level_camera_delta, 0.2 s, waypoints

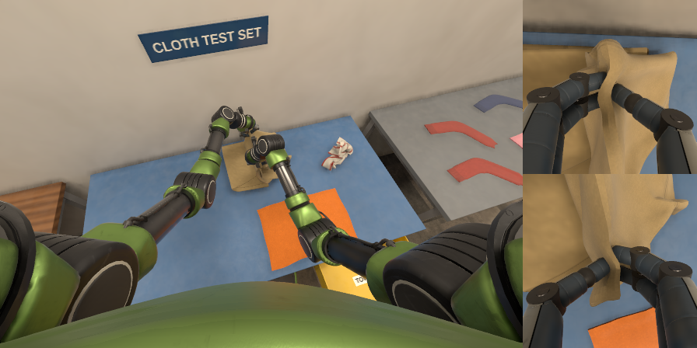R -9 785 480, 12 93 35, 97 -19 17, 0, tips 0 -7 142, 12 9 145, -12 10 146. L -58 786 655, 11 93 35, 97 -18 18, 0, tips 0 8 142, 12 -9 145, -12 -10 145. Base. Head 0 62. Camera 1744, 0 88 47, 100 0 0

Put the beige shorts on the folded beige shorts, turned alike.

R480517494t500521487i500481490m500480490 L480517495t500479487i500519490m500520490 B500500500 E496500
